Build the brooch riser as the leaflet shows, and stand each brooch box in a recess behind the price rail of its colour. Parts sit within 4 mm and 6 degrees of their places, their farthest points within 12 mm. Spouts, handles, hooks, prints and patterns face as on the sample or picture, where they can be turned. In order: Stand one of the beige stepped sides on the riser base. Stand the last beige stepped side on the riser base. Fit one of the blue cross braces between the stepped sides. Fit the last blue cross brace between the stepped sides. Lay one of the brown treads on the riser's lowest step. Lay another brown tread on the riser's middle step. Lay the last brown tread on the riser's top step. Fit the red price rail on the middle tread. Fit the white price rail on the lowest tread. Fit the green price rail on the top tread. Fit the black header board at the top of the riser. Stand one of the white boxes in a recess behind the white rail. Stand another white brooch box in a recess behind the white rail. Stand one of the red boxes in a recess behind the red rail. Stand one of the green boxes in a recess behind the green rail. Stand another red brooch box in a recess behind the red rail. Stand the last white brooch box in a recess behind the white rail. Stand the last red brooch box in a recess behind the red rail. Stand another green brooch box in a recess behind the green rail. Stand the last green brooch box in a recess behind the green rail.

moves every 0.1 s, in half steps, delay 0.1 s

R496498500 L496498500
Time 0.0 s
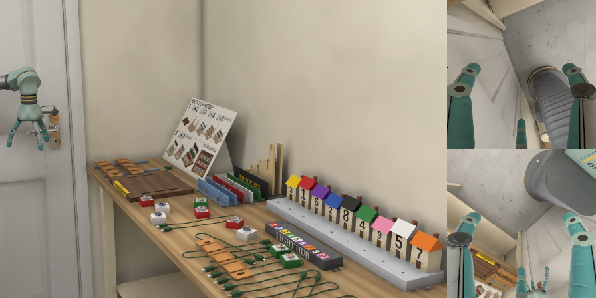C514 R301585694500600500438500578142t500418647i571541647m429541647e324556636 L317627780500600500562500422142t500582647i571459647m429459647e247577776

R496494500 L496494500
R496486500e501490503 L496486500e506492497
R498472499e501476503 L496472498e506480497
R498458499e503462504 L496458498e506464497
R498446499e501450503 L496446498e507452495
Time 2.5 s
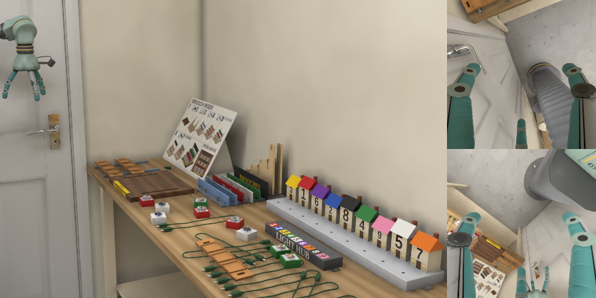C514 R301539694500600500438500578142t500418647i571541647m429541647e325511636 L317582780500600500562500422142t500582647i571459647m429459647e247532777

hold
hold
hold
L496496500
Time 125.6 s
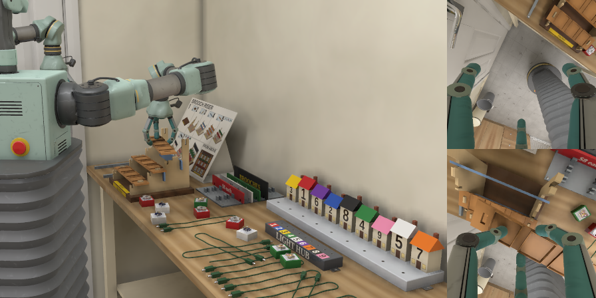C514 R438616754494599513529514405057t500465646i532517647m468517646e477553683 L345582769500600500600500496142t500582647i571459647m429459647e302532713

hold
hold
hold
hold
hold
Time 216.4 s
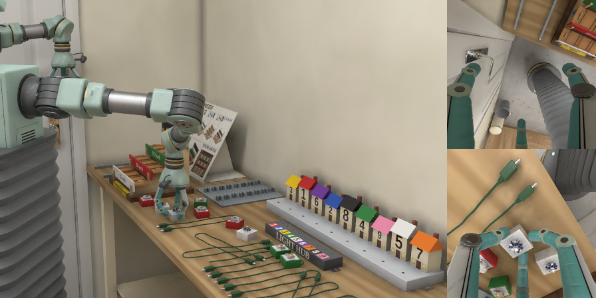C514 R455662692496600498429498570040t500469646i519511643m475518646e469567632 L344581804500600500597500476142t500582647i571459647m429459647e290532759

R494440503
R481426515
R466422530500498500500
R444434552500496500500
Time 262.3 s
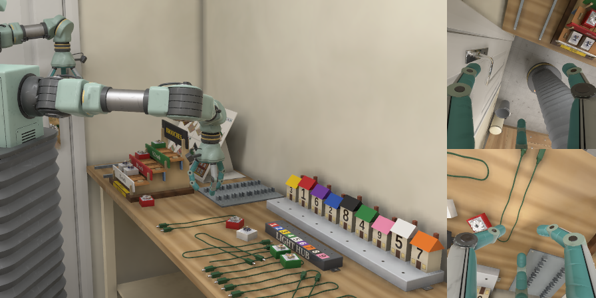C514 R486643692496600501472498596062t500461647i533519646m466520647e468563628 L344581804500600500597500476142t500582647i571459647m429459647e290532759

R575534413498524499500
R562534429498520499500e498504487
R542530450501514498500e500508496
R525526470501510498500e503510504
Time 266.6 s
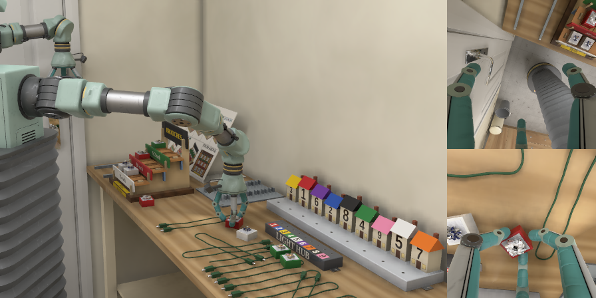C514 R501662678497600501488499599040t500470646i519511644m474518646e468565627 L344581805500600500597500476142t500582647i571459647m429459647e290532759

R471462521500494500500
R449454541500488500500
R431452559500482500500
R416452576500478500500m506490497
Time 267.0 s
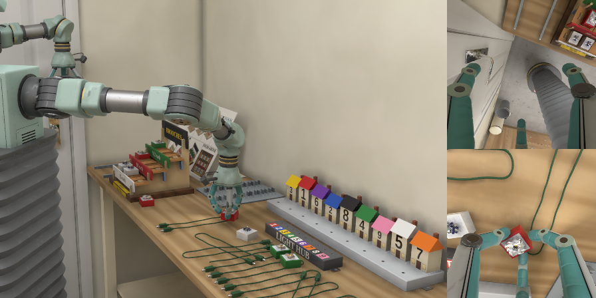C514 R496656682497600501484498599040t500470646i519511644m474518646e468564626 L344581804500600500597500476142t500582647i571459647m429459647e290532759

R406454584500476500500
R401456586500474500500
R400456588500474500500
R400456588500474500500
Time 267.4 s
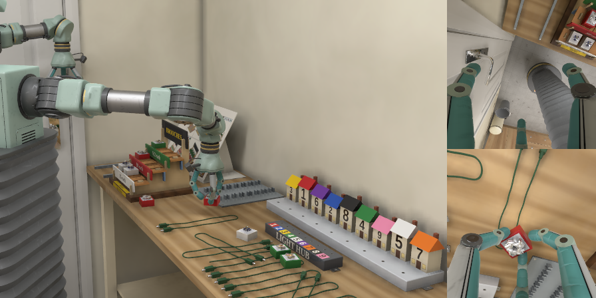C514 R481649696497600500470499595040t500469646i519511644m474517646e469565630 L344581805500600500597500476142t500582647i571459647m429459647e291532759

R400456588500474500500
R400456588500474500500e509512582
R398458587500474500500e507508591
R400456588500474500500m505490497
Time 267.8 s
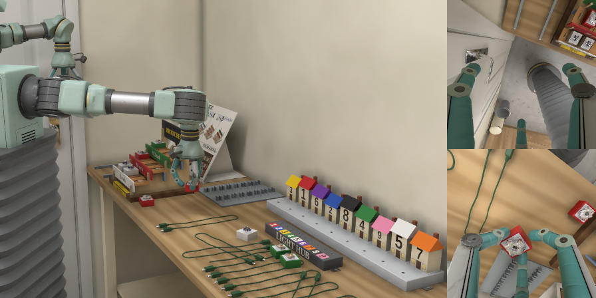C514 R465642711497600500456499590041t500469646i519511644m474517646e470567640 L344581804500600500597500476142t500582647i571459647m429459647e291532759

R400458588500476500500
R400456588500476500500
R400456588502474501500
R404456590502474501500
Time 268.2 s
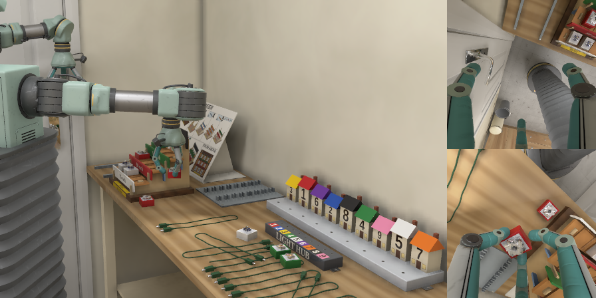C514 R449636725497600499444499583041t500469646i519511644m473517646e470568656 L344582805500600500597500476142t500582647i571459647m429459647e290532759

R410456595502474501500
R422456602500474500500
R432456609500474500500
R443456614500474500500
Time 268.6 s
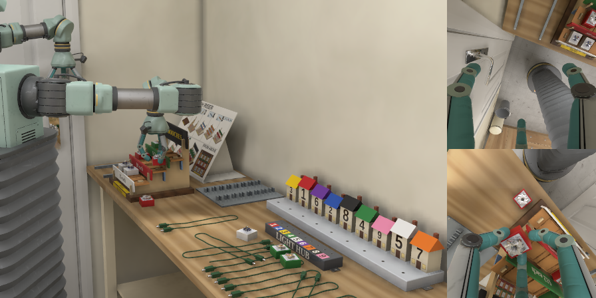C514 R435629742497600499432498573041t500469646i519511644m473517646e466568675 L344581805500600500597500476142t500582647i571459647m429459647e290532759

R448456617500474500500
R453462616501474498500
R456474606501476498500
R465500585503480499500
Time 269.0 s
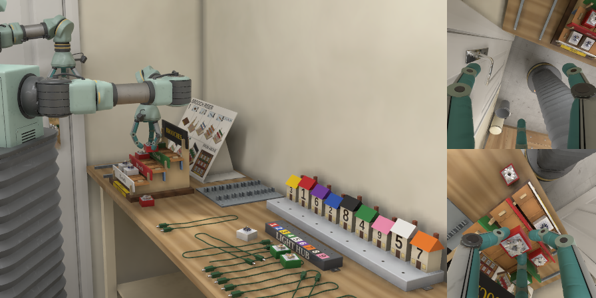C514 R427623761497600498422499562041t500469646i519511644m473517646e458564695 L344581805500600500597500476142t500582647i571459647m429459647e290532759

R473524560502486501500
R484542535502492501500
R493548514
R496542503
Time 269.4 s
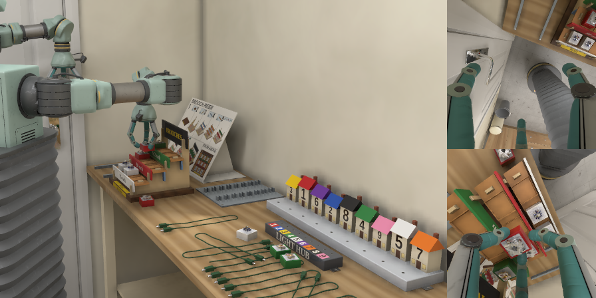C514 R422627772497600498417498556041t500469646i519511644m473517646e450565706 L344581805500600500597500476142t500582647i571459647m429459647e290532759

R496530498
R496518498501500498500
R496510498
hold
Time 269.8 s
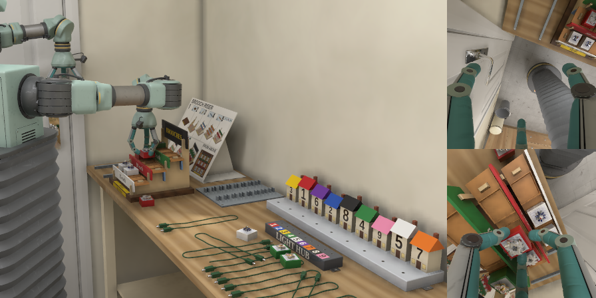C514 R422632772497600499417498556041t500469646i519511644m473517646e449569706 L344581804500600500597500476142t500582647i571459647m429459647e290532759

hold
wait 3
R499498497
R499500497
R499504497500498500500
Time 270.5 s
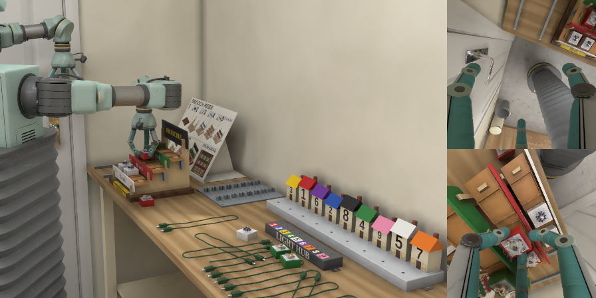C514 R423633772497600499417499556041t500469646i519511644m473517646e449569706 L344581805500600500597500476142t500582647i571459647m429459647e290532759

R500508496
R500512496497498501500
R500512496
R499512497
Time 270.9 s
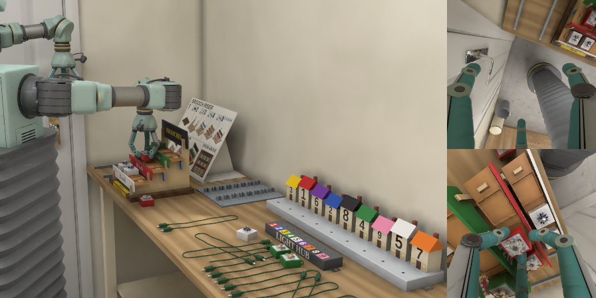C514 R423635771497600498417499555041t500469646i519511644m473517646e449570706 L344581805500600500597500476142t500582647i571459647m429459647e290532759

R496510498
R496510498
R496508498
R497506496
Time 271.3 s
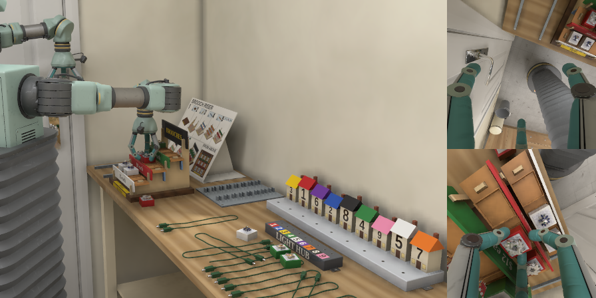C514 R423637772497600497416499555041t500469646i519511644m473517646e449571707 L344581805500600500597500476142t500582647i571459647m429459647e290532759

R497504496
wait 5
Rt500503499m503495499
Rt500499500m500500501
Rt500498500i501501500m499501500
Rt500497500i503502500m498501500
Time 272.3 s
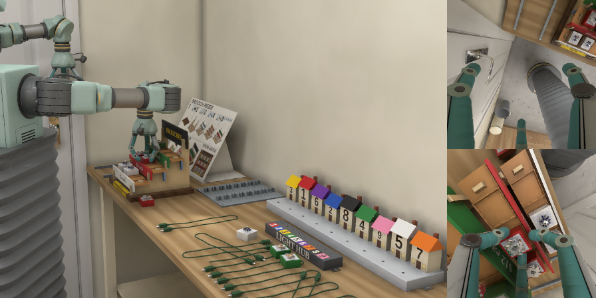C514 R423638771497600497416499555042t500468646i519511644m472518647e449572706 L344581805500600500597500476142t500582647i571459647m429459647e290532759

Rt500497500i504502500m497501499
R498498499t500494500i511506501m493503500
Ri511506502m492503500
Rt500497500i509505502m491504500
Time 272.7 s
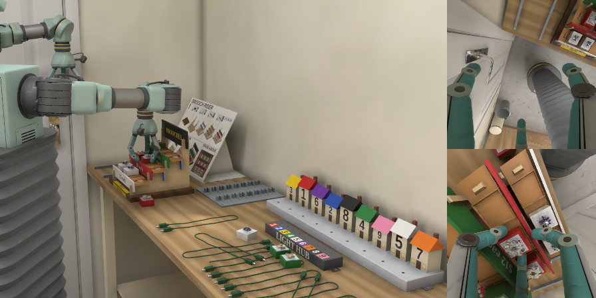C514 R423638771497600497416499555052t500463646i526515645m470518646e449572706 L344581804500600500597500476142t500582647i571459647m429459647e290532759

Ri505503501m492504500
Rm492504500
Ri502501500m493505501
Rm493505501
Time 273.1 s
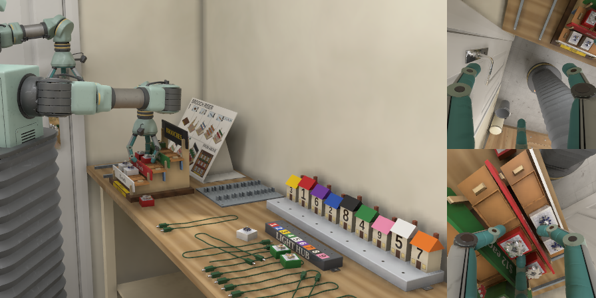C514 R423638771497600497417499555061t500461646i533519646m466518646e449572706 L344581804500600500597500476142t500582647i571459647m429459647e290532759

hold
R497496501m493506501
R497486501
R497470501m493506501
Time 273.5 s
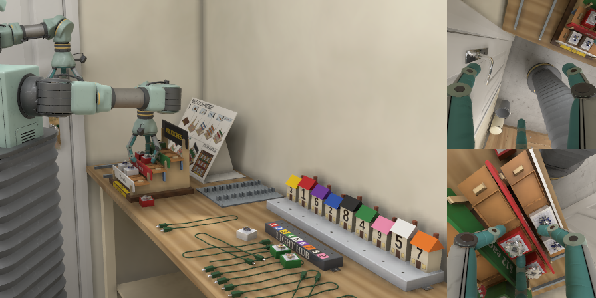C514 R423638771497600498417499555062t500461646i533520646m465519646e449572706 L344581804500600500597500476142t500582647i571459647m429459647e290532759

R496446500
R496420498
R503404490m501500500
R513406475500504500500m506496500
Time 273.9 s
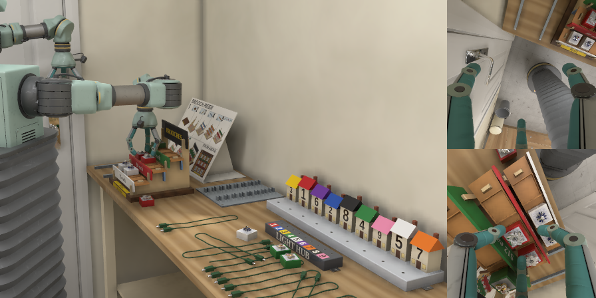C514 R423630772497600497416499555068t500461646i533520646m459524647e449568706 L344582805500600500597500476142t500582647i571459647m429459647e290532759

R531428453500508500500
R550462429501512498500m505497500
R567492411501514498500e554496418
R576514397503518499500e555508398
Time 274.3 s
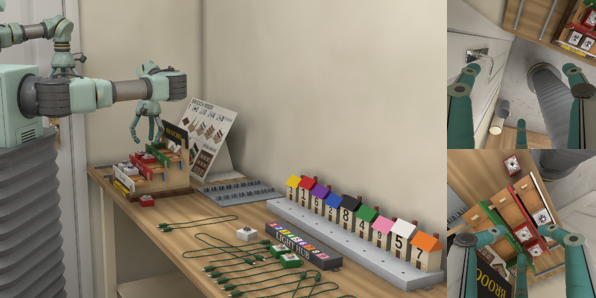C514 R429619764497600498419499559063t500461646i534520646m465520647e454561700 L344581805500600500597500476142t500582647i571459647m429459647e290532759

R580524393502518501500
R581530389500520500500
R581528389501520498500
R582526390501520498500
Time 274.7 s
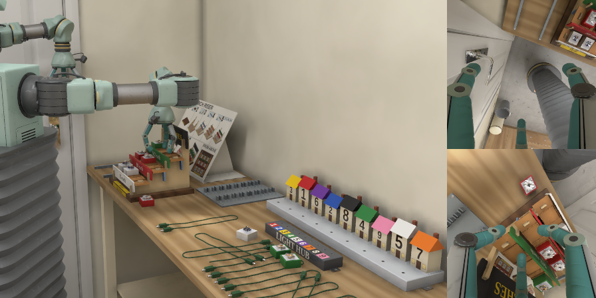C514 R443623746497600499426498567062t500461646i534520646m466520647e464563681 L344581804500600500597500476142t500582647i571459647m429459647e290531759

R582528390501518498500
R583530388501518498500
R583530388501518498500
R583528388501520498500
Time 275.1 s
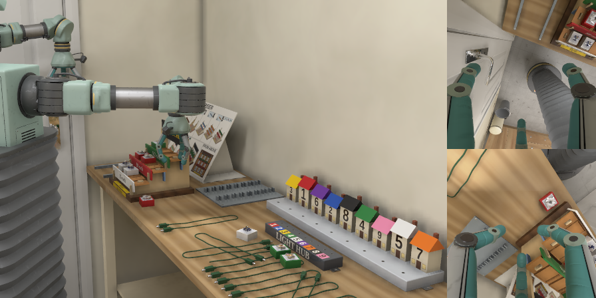C514 R457629728498600501433498574062t500461646i534520646m466520647e470565661 L344581805500600500597500476142t500582647i571459647m429459647e290531759

R582528390501520498500
R582528390501520498500
R582528390501520498500
R582528390499520497500
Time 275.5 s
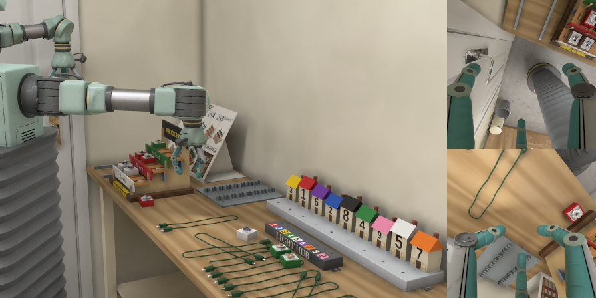C514 R471634710499600502442498582062t500461646i534520646m466520647e470565641 L344581804500600500597500476142t500582647i571459647m429459647e290532759

R583528388499520497500e484494422
R582528390501518498500e486496427
R583528388501518498500e485496434
R582528390501518498500e485496442
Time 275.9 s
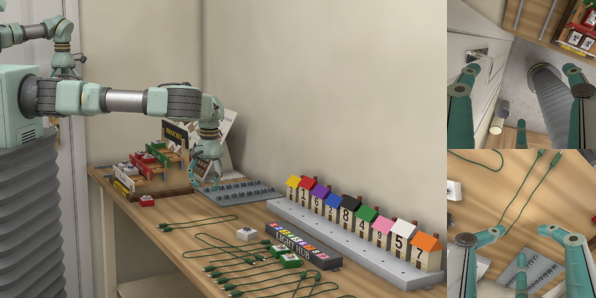C514 R486639692500600502452498587062t500461646i534520646m466520647e468563626 L344582805500600500597500476142t500582647i571459647m429459647e290532759

R582528390501520498500e487496451
R582528390501520498500e488498462
R582528390501520498500e491500470
R580528393500518496500e493502478
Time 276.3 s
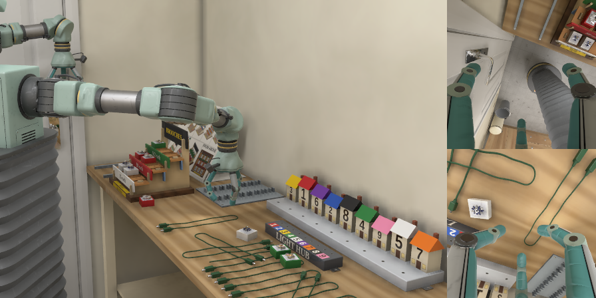C514 R500644674500600502462498592062t500461646i534520646m466520647e465562616 L344581804500600500597500476142t500582647i571459647m429459647e291532759

R573528403500516496500
R559526420500514496500
R541524443501510498500
R522522466
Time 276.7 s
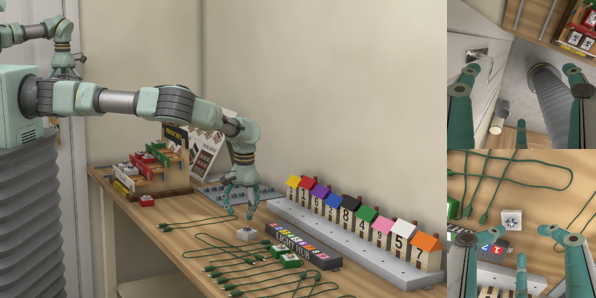C514 R512650659502600502470498595062t500461646i534520646m466520647e463562613 L344581804500600500597500476142t500582647i571459647m429459647e290532759

R508518484
R500512496
R498506499
hold
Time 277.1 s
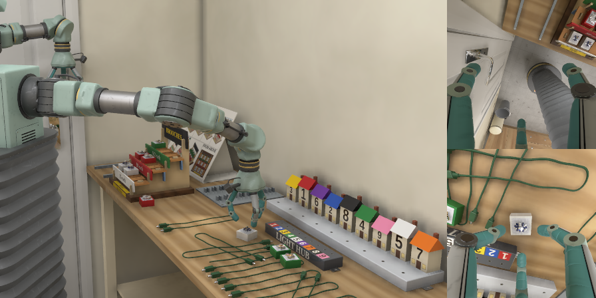C514 R515653656502600503472498596062t500461646i534520646m466520647e464563613 L344581805500600500597500476142t500582647i571459647m429459647e290532759

hold
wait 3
R498500499
R498504499
R500510500
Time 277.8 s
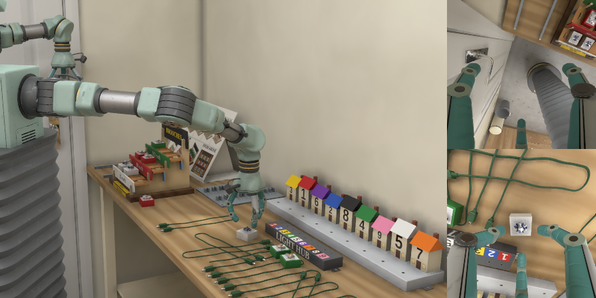C514 R515654656502600503472498596062t500461646i534520646m466520647e464563614 L344581804500600500597500476142t500582647i571459647m429459647e290532759

R500516500498502499500
R500522500
R499526497
R498526499
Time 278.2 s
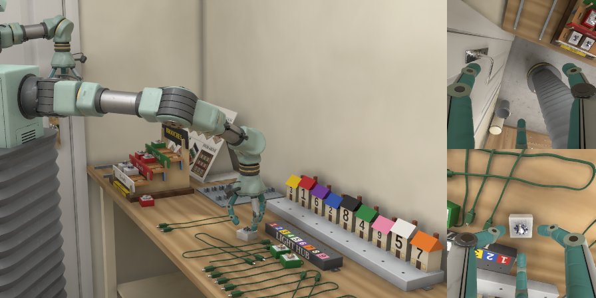C514 R515657656502600502473499596062t500461646i534520646m466520647e465564616 L344581804500600500597500476142t500582647i571459647m429459647e290532759

R498524499
R498516499
R498510499
hold
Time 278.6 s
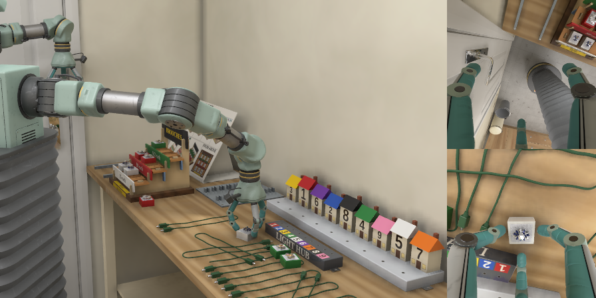C514 R515661656502600502473499596062t500461646i534520646m466520647e466565618 L344581804500600500597500476142t500582647i571459647m429459647e290532759

hold
hold
R496496498
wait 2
Rt500508500i493496500m508495499
Rt500501500i498499500m503498499
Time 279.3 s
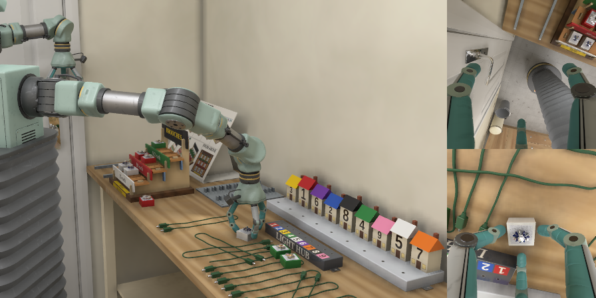C514 R515662656502600502473499596062t500461646i534520646m466520647e466565619 L344581804500600500597500476142t500582647i571459647m429459647e290532759

Rt500505499i494496499m507496498
Rt500505500i496498500m504498500
Rt500504500
Rt500498500i501500500m502498501
